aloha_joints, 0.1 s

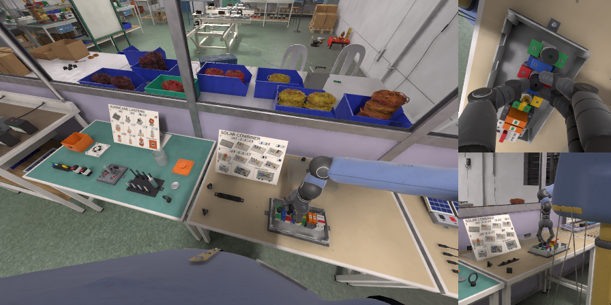R joints 73 49 -108 127 -72 -27 145, 480 -234 87, -1 0 -100, 93 36 -1, 14, tips 0 -20 176, 15 16 177, -15 17 178. Torso joints 845. Base. Camera 131 12 906, 62 16 -77, 24 -97 0
[1.276, 0.857, -1.878, 2.220, -1.260, -0.465, 2.526, 0.09, 0.000, -0.020, 0.176, 0.015, 0.016, 0.177, -0.015, 0.017, 0.178, 0.845, 0.000, 0.000, 0.000]

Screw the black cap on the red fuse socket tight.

[1.280, 0.858, -1.881, 2.220, -1.256, -0.462, 2.646, 0.00, 0.000, -0.019, 0.176, 0.015, 0.015, 0.177, -0.015, 0.016, 0.178, 0.845, 0.000, 0.000, 0.000]
